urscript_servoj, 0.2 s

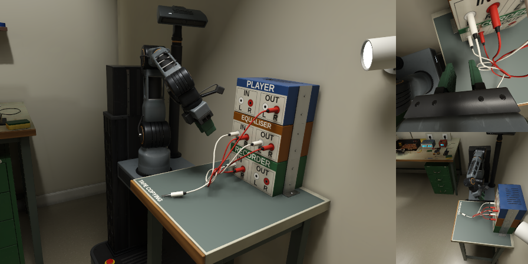R joints 13 -13 118 35 80 -104, 368 36 177, 8 56 -82, 99 -13 1, 30. Torso joints 370. Base. Camera 1087 -536 431, -77 57 -28, 58 81 6
servoj([0.2337, -0.2249, 2.0668, 0.6117, 1.3952, -1.8143])
rq_move(175)
set_torso([0.370])
set_base([0.000, 0.000, 0.0000])

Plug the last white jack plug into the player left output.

servoj([0.4155, -0.2422, 2.1550, 0.5875, 1.3932, -1.9280])
set_base([0.000, 0.000, 0.0005])
